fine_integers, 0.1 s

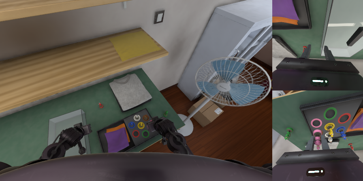R 372 -104 110, 44 18 -88, -37 93 0, 23. L 322 317 137, 44 16 -88, -34 94 0, 45. Base. Head 0 54. Camera 123 1 822, 58 0 -81, 0 -100 0
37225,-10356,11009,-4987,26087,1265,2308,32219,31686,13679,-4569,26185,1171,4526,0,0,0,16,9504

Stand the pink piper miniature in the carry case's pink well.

37197,-10272,7763,-5083,26119,1311,26,32308,31697,13660,-4571,26190,1173,4526,-11,-4,1,43,9506
